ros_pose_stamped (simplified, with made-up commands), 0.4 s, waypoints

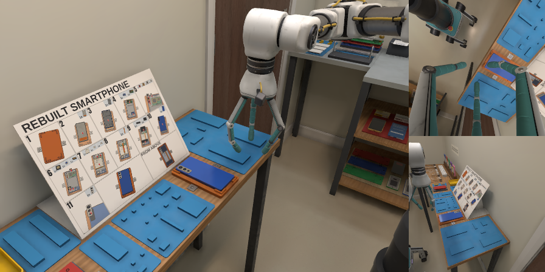R 396 -111 155, 0 0 -100, 100 -6 0, 60, tips 0 -36 200, 31 18 200, -32 18 200. Base. Camera 149 524 612, 44 -72 -54, -85 -53 1
pose: {position: {x: 0.3958, y: -0.1107, z: 0.1549}, orientation: {x: 0.730, y: 0.684, z: 0.000, w: 0.001}}
gripper: {position: 0.0603}
thumb: {thumb_x: 0.0000, thumb_y: -0.0362, thumb_z: 0.1995}
index: {index_x: 0.0315, index_y: 0.0184, index_z: 0.1997}
middle: {middle_x: -0.0320, middle_y: 0.0184, middle_z: 0.1996}
base: {forward: 0.0000, left: 0.0000, turn_left: 0.000}

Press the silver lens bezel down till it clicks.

finished: true
